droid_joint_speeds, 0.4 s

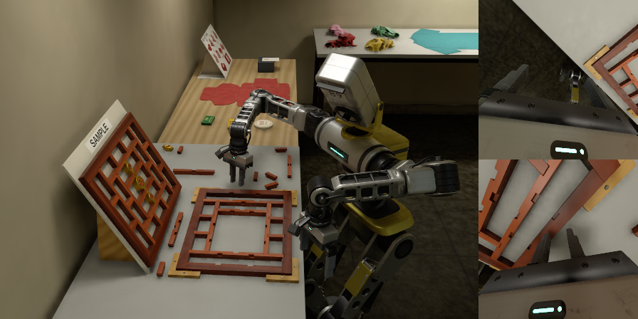R joints 97 75 -96 127 -90 86 27, 354 -285 58, 7 3 -100, 41 -91 0, 32. L joints -27 125 30 100 120 -83 26, 412 351 179, 0 0 -100, 0 -100 0, 110. Torso joints 346. Base. Camera 1000 1195 1028, -36 -80 -48, -91 42 -2

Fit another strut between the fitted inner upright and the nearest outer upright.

[-0.02, 0.79, 0.09, 0.44, 0.05, 0.20, -1.33, 0.71, 0.00, 0.00, 0.00, 0.00, 0.00, 0.00, 0.00, 0.00, 0.000, 0.000, 0.000, 0.000]
